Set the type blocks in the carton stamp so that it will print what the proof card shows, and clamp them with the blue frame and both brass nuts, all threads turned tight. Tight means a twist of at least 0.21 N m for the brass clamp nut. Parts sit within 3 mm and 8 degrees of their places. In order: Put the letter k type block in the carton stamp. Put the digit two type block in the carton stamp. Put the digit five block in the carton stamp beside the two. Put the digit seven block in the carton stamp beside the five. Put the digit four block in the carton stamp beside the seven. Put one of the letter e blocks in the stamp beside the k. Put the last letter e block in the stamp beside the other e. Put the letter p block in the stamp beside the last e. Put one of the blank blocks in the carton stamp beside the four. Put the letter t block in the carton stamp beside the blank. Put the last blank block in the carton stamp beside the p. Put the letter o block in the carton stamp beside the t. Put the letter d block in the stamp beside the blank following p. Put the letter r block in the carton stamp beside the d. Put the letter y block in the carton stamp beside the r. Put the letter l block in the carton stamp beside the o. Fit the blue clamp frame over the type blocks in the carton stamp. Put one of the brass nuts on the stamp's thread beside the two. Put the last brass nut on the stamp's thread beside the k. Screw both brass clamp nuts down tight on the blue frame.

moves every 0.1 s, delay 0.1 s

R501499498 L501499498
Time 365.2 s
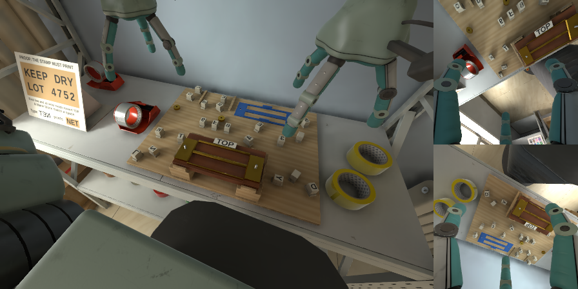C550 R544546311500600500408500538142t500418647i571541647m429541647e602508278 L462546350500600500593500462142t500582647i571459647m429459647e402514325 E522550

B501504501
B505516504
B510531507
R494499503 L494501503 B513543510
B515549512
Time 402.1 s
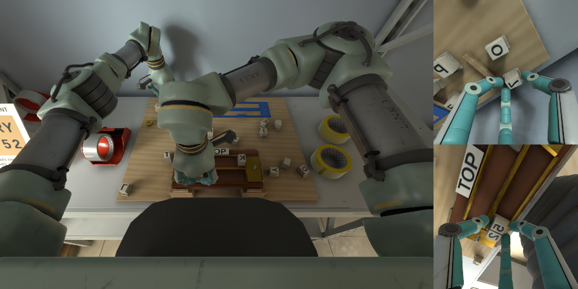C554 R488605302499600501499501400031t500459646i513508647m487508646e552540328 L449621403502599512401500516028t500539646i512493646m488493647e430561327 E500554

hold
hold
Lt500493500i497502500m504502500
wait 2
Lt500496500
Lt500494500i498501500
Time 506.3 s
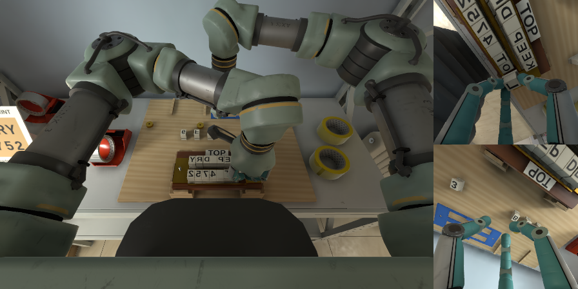C554 R505596353500600500400500500030t500462647i513508647m486508647e570538326 L517599301500600507501493600018t500532645i508494646m491495646e456544329 E500554

L500500500499497495500
L499505500
L499512500500499497500
L498516499
R500498498 L498517499
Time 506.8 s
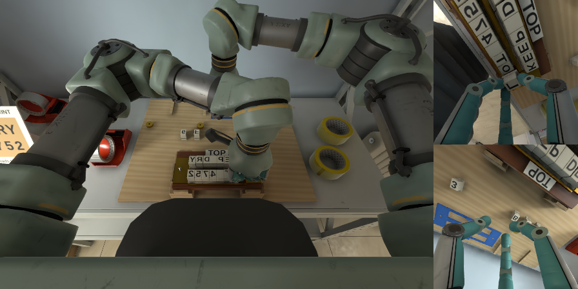C554 R505596353500600500400500500030t500462647i513508647m486508647e570538326 L518602301504600506498494600018t500532645i508494646m491495646e454547329 E500554

L498514498
L499511499
L500507499
L500504499
hold
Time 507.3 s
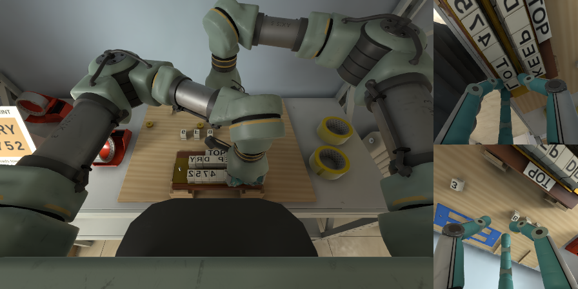C554 R505596353500600500400500500030t500462647i513508647m486508647e570538326 L517607301505600506499494600018t500532645i508494646m491494646e453552329 E500554

hold
hold
Lt500503500i508496500m494497500
Lt500504500i508496499m492496499
Lt500505500i508496499m492496499
Li508495500m493496500
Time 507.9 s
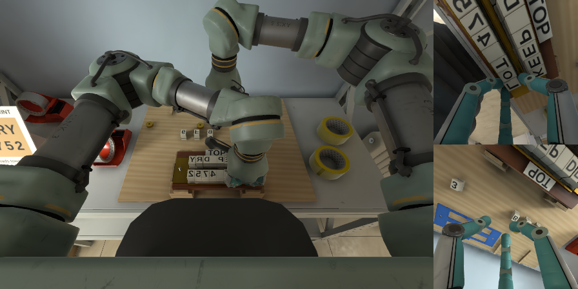C554 R505596353500600500400500500030t500462647i513508647m486508647e570538326 L517608301505600506499494600025t500534645i512492645m489493646e453552329 E500554

Lt500500501i502499501m499499501
Li499501501
Li497502501m502501501
hold
Li499501501m501501500
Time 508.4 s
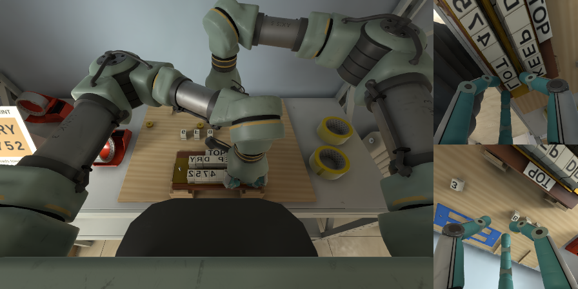C554 R505596353500600500400500500030t500462647i513508647m486508647e570538326 L517608301505600506499494600032t500535646i516490646m484490646e453552329 E500554

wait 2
L499495499
L499489499
L499479499
L499472498
L500469498
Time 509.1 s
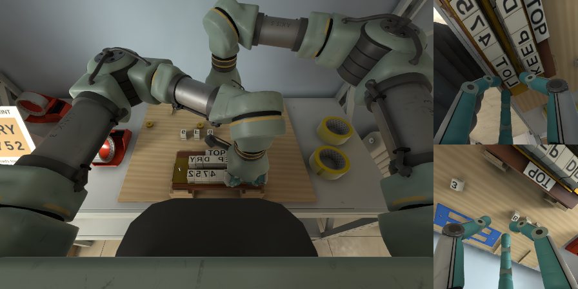C554 R505596353500600500400500500030t500462647i513508647m486508647e570538326 L517605301505600506499494600031t500535646i515491647m485491646e453550329 E500554

L500472498
L500481499
hold
hold
hold
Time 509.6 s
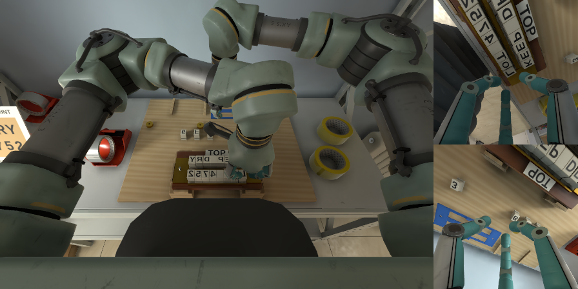C554 R505596353500600500400500500030t500462647i513508647m486508647e570538326 L517595301505600506499494600031t500535646i515491647m485491646e453543329 E500554

hold
Rt500477500i508505499m492505499
Rt500476500i513508503m487508503
Ri518510505m482510505
Ri518510504m482510504
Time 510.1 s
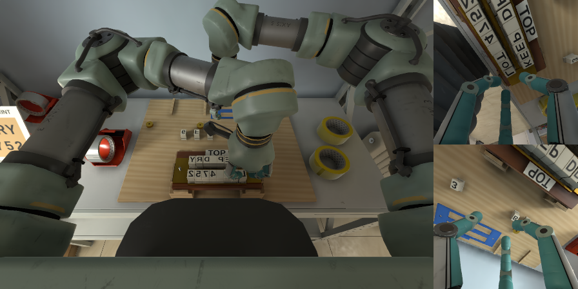C554 R505596353500600500400500500056t500442647i521513648m478513648e570538326 L517595301505600506499494600031t500535646i515491647m485491646e453543329 E500554

Ri518510502m482510502
Ri515509500m485509500
Ri515508499m485508499
Ri514508498m486508498
Ri513508497m487507497
